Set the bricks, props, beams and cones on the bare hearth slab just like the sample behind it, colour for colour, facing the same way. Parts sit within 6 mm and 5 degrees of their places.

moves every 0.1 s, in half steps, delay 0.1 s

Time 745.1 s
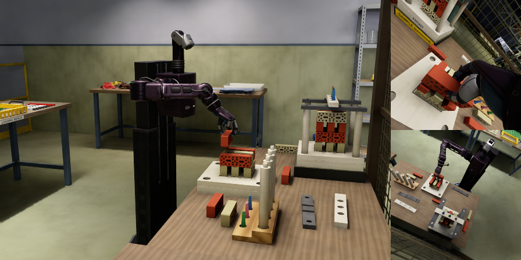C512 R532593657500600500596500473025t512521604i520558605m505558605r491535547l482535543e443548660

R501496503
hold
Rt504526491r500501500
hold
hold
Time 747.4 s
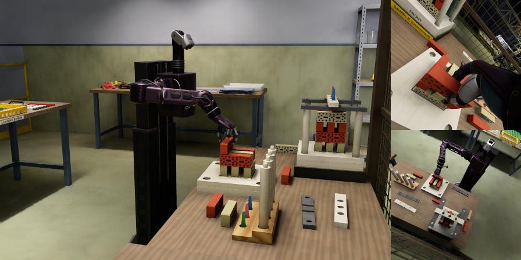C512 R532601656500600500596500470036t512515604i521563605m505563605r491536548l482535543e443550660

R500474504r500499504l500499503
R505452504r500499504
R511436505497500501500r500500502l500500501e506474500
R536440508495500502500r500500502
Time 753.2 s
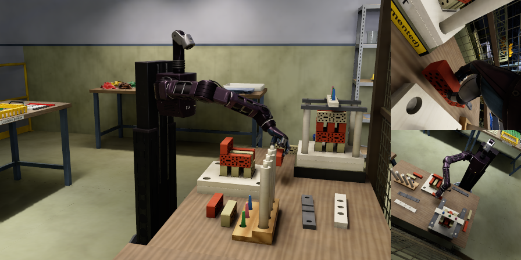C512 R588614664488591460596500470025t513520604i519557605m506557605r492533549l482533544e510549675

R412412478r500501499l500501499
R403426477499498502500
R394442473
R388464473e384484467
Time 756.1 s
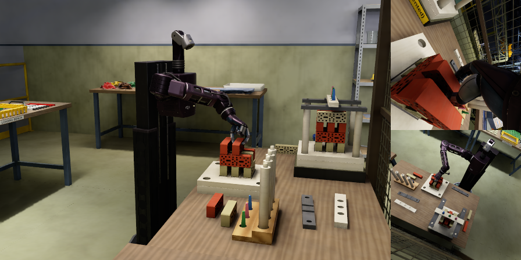C512 R544601653488591459596500472026t512519604i520558605m505558605r492535547l482535543e465542659

Ri500504500m500504500
Ri500502500
Rt501498500
Rt501497500i500499500
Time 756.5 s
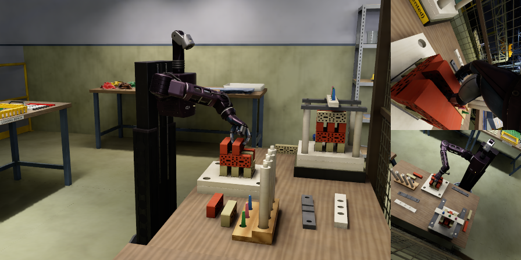C512 R545602653488591459596500472033t512517604i519562605m505562606r492535547l482535543e465542659

R497490501
R497476501
R497456501e488478504
R498440499500498500500i500501500r500499503l500500502
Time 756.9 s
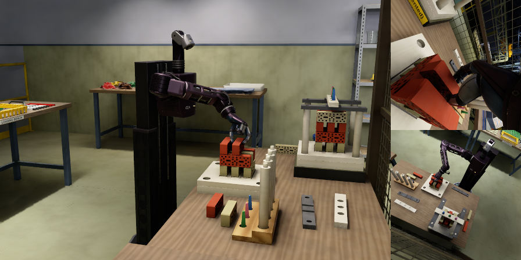C512 R544599652488591459596500472035t513514604i519561605m505562606r492535547l482535543e464541659

R496438483497490503500t500501500l500499502
R490454457492480508500t500502500r500499506l500498505
R485472437491472511500i501501500l500499503
R483486432488470512500
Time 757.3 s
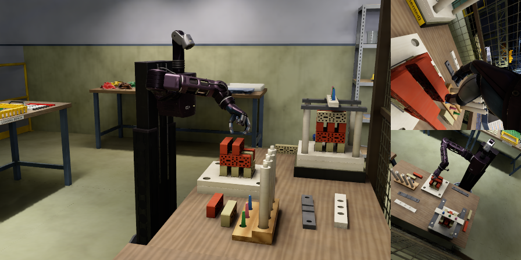C512 R543589647489589456598503481035t513515604i519562605m505562606r492534552l482533546e460537659

R484492439489472511500r500500502l501500501e473520497
R488496452491476507500r500500502l501500503
R491498470494484504500l500500501
R495498487l500500502
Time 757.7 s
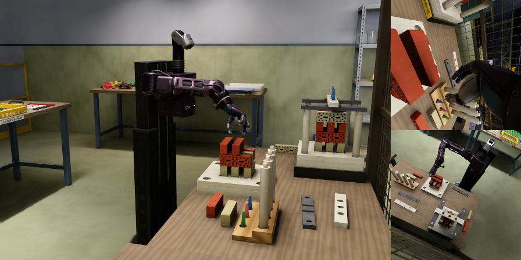C512 R541588636492586450600508497034t513516604i520562605m505562606r492534555l482533548e455540659

hold
hold
hold
hold
B499503504
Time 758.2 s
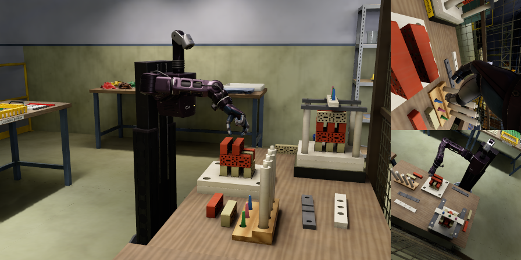C512 R540587634493585448600508500034t513516604i520562605m505562606r492534555l482533550e454541659

B496510516
B492521532
R503496508497500501500 B488532548
B485540561
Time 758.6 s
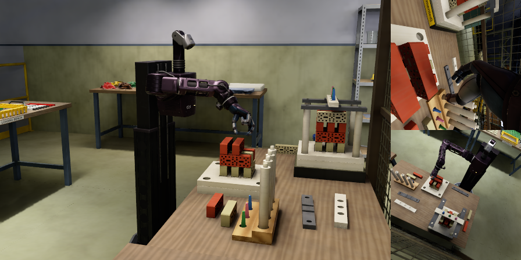C512 R549588644496585448599508506034t513516604i520562605m505562606r492534555l482533550e460541663

B482545569
R498498504 B481546571
B481545569
B484540561
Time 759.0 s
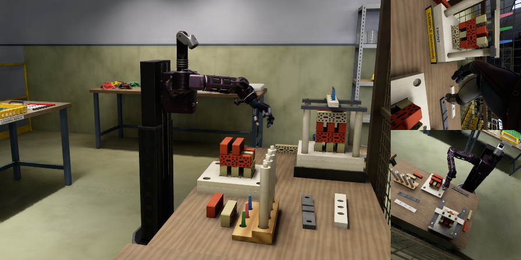C512 R577587684506585447596509525034t513516604i520562605m505562606r492534555l482533550e485541683

B488532549
B492522534
B496511517
B501506511
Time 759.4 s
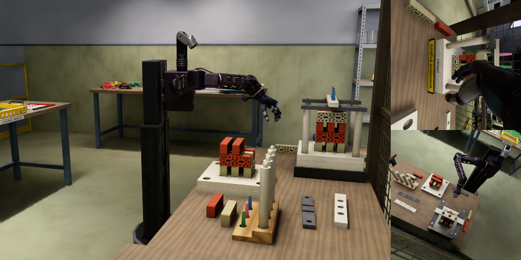C512 R590587711512585448593509537034t513516604i520562605m505562606r492534555l482533550e501541701

B507511519
B514521536
B519531552
B522538563
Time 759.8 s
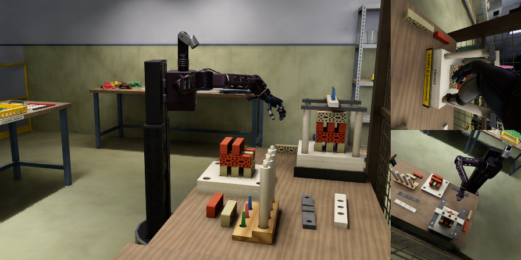C512 R601587725517585450589508544034t513516604i520562605m505562606r492534555l482533550e511541708

B524542570
B524543571
B523541567
B521536559
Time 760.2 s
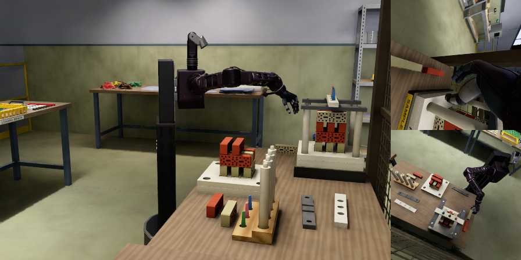C512 R630588771526585454579509561034t513516604i520562605m505562606r492534555l482533550e543541734

B517528548
B511518532
B505508515
hold
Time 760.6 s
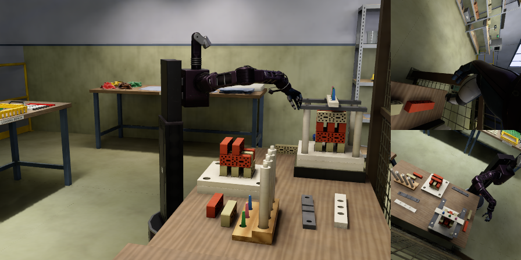C512 R642587801531585457571509570034t513516604i520562605m505562606r492534555l482533550e562541756

hold
hold
hold
hold
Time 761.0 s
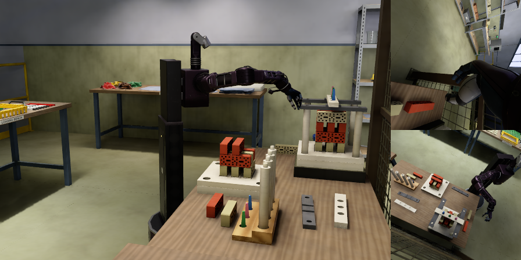C512 R642587800532585458571509570034t513516604i520562605m505562606r492534555l482533550e563541757

hold
hold
R505516487496492498500t499496500i500505500m500505500
R516536472492484499500t499495500
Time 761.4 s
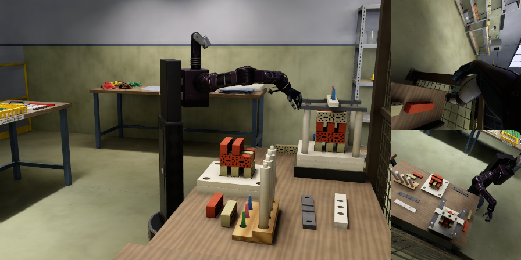C512 R642587800532585457571509570035t513516604i520563605m505563606r492534555l482533550e563541757

R526562452488476497500
R534576440486470496500t500498500
R537586433483464495500
R537586431483462493500
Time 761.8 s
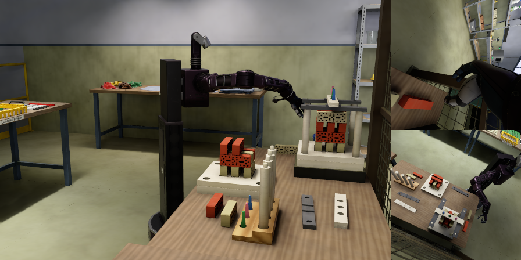C512 R648600790541581457558514580044t512511604i520567605m505567606r492534555l482533550e563545756

R537588431483462493500
R538588429484462491500
R537584431485464489500
R535576437485466489500
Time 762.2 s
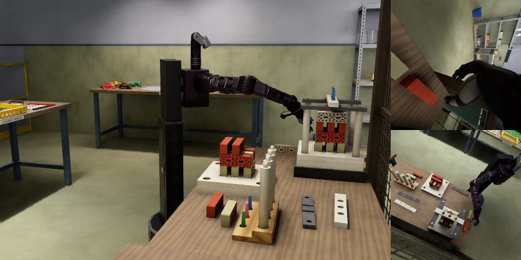C512 R656617777554574461537521591044t513511604i520567605m505567606r492534555l482533550e565552757

R528562449489472491500
R518544466492478494500
R507522483495488496500
R502508496
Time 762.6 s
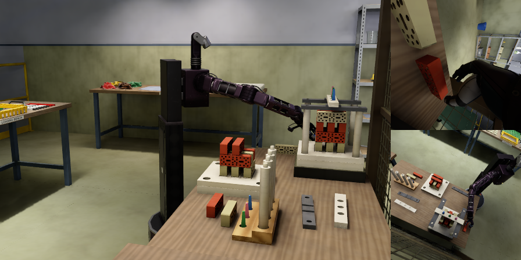C512 R661627768563569466523525594044t513511604i520567605m505567606r492534555l482533550e568565761

hold
hold
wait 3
R497496503
hold
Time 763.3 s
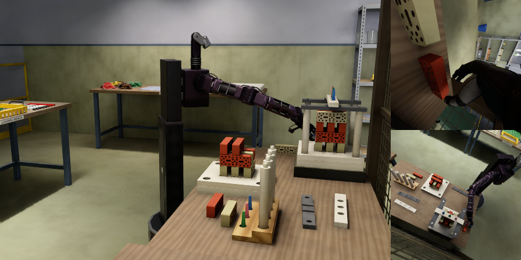C512 R662629767565568466522526594044t513511604i520567605m505567606r492534555l482533550e569566761

hold
hold
R497508501500506500500
R498522499500510500500
R497538501500510500500
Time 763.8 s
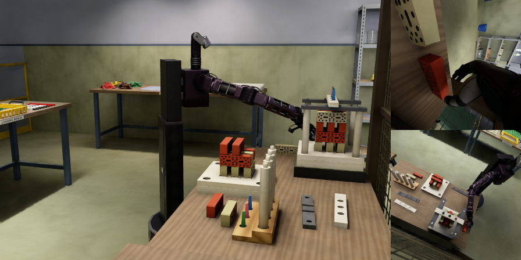C512 R662629767564568466523526594044t513511604i520567605m505567606r492534555l482533550e569566761

R497548501
R497542501
R497532501
hold
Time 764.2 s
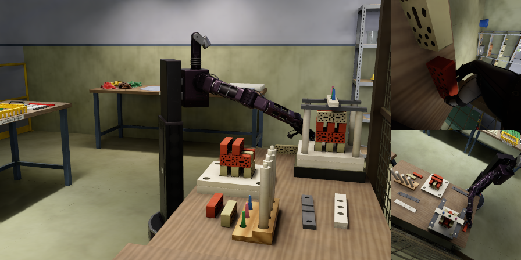C512 R662636767563569463527526593044t513511604i520567605m505567606r492534555l482533550e570571764

R497504501
hold
hold
hold
Rt500512500i500488500m500487500
